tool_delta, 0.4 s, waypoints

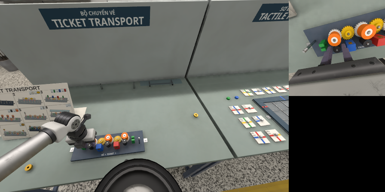R -279 589 219, 0 100 0, 99 0 13, 31. Base. Camera 1471, 0 72 69, 100 0 0

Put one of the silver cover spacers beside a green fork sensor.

R547526464500502505500 B500500500
